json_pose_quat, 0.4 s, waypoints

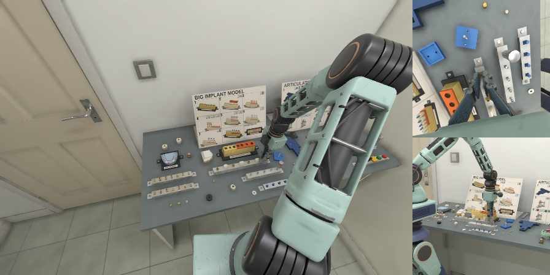R 477 -181 54, 0 0 -100, -98 -21 0, 9. Base. Camera -1 133 742, 67 -2 -74, -3 -100 0
{"arm": {"position": [0.477, -0.181, 0.054], "rotation": [0.001, -0.778, 0.628, 0.001], "gripper": 0.009}, "base": [0.000, 0.000, 0.000]}

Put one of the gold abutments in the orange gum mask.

{"arm": {"position": [0.482, -0.180, 0.068], "gripper": 0.000}}
